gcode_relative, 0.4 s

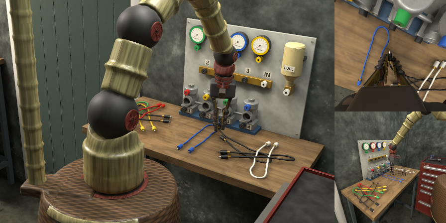R 594 -247 59, 4 0 -100, 8 -100 1, 13. Base. Camera -915 -298 746, 91 15 -39, 18 -98 3

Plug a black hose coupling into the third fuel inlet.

G91 G1 X27.0 Y22.8 Z-12.1 A0.0 B1.3 C-20.7 S0.0
